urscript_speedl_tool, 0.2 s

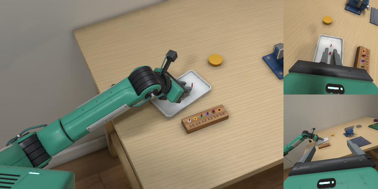R 337 816 429, -25 20 95, 97 7 24, 110. L 87 1031 803, 58 69 44, 61 0 -80, 17. Camera 1062, -4 80 60, 100 5 0

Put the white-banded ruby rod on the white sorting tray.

speedl(in_tool([0.000, 0.000, 0.000, 0.00, 0.00, 0.00]), a=5) # right
rq_move(0) # right
speedl(in_tool([0.048, 0.008, -0.050, 0.00, 0.00, 0.00]), a=5) # left
rq_move(204) # left
